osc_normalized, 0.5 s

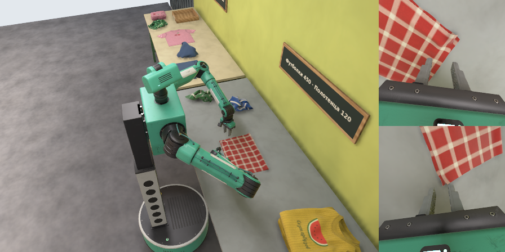R 402 -148 862, 50 4 -87, 85 -21 48, 26. L 503 162 894, 1 -1 -100, -40 92 -1, 39. Base. Camera -23 -1190 2297, 13 73 -68, 97 -23 -6

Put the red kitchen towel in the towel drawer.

[-0.018, 0.035, 0.083, 0.038, 0.161, -0.246, 0.46, 0.195, -0.020, 0.075, 0.001, 0.007, 0.536, 0.26, 0.000, 0.000, 0.000]
